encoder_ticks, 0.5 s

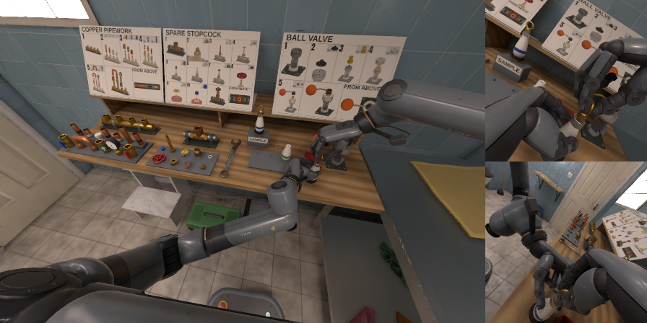R joints 84 83 -81 104 136 -59 -57, 541 -199 135, -1 6 -100, 10 99 6, 2, tips 17 37 124, 24 55 125, 6 56 124, -13 40 66. L joints 25 8 -59 97 -30 -49 134, 544 -193 71, 36 -85 -38, -92 -39 0, 21, tips 17 -27 123, 25 -63 125, 6 -66 124, -13 -42 57. Torso joints 639. Camera 129 11 515, 68 9 -73, 13 -99 0
3006,2994,1132,3237,3598,1382,1397,2,17,37,124,24,55,125,6,56,124,-13,40,66,2330,2137,1377,3147,1708,1487,3572,21,17,-27,123,25,-63,125,6,-66,124,-13,-42,57,639

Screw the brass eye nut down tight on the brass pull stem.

3104,3109,959,3481,3159,1658,2106,1,21,67,110,23,40,118,6,42,117,-13,40,63,2331,2135,1376,3141,1710,1487,3573,6,20,-56,113,24,-47,119,6,-52,118,-13,-41,57,639
